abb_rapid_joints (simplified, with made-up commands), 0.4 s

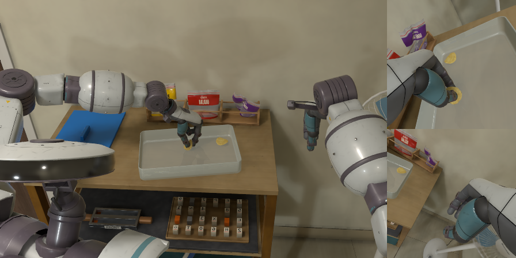R joints 141 73 -84 104 -93 74 -160, 740 -424 227, 0 0 -100, 98 20 0, 31, tips 22 32 153, 30 84 155, 6 83 154. L joints 142 32 -114 92 93 -41 18, 848 18 28, -2 2 -100, -73 68 3, 0, tips 21 -48 153, 25 -69 155, 9 -54 87. Torso joints 285. Camera -256 -485 947, 75 33 -58, 38 -93 -4
T_ROB_R: MoveAbsJ [141.3,73.5,-84.0,103.9,-92.8,74.2,-159.7], v10, fine, tool0;
T_ROB_R: g_MoveTo 30.6;
T_ROB_R: Set_thumb [21.7,32.5,153.5];
T_ROB_R: Set_index [30.1,83.6,154.7];
T_ROB_R: Set_middle [5.7,83.4,154.3];
T_ROB_L: MoveAbsJ [142.4,32.2,-113.7,91.8,93.3,-40.9,17.9], v10, fine, tool0;
T_ROB_L: g_MoveTo 0.0;
T_ROB_L: Set_thumb [21.3,-48.1,153.1];
T_ROB_L: Set_index [24.8,-68.9,155.1];
T_ROB_L: Set_middle [8.6,-54.2,87.0];
Set_torso [284.9];

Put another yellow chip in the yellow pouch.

T_ROB_R: MoveAbsJ [141.5,73.5,-83.9,103.8,-92.7,74.4,-159.8], v10, fine, tool0;
T_ROB_R: g_MoveTo 30.8;
T_ROB_R: Set_thumb [21.6,32.7,153.4];
T_ROB_R: Set_index [30.1,83.7,154.7];
T_ROB_R: Set_middle [5.7,83.4,154.2];
T_ROB_L: MoveAbsJ [143.6,31.7,-113.2,91.1,95.0,-42.0,17.0], v40, fine, tool0;
T_ROB_L: Set_thumb [22.0,-52.0,152.4];
T_ROB_L: Set_index [25.5,-63.6,153.4];
T_ROB_L: Set_middle [8.6,-54.2,83.0];
Set_torso [282.6];
